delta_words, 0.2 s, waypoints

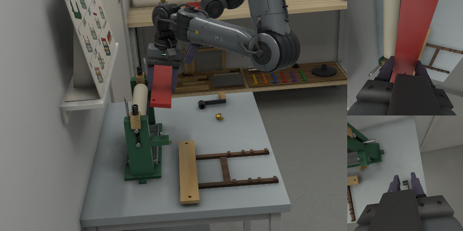R -7 692 1844, -47 88 0, -1 0 100, 32. L -89 625 1453, -17 98 -2, 99 17 0, 58. Base. Camera 1648, -4 45 89, 100 9 0

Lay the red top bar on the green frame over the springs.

R left 2 tipaway 0 L left 32 up 31 away 19 tipaway 1 tipright 6 close 10
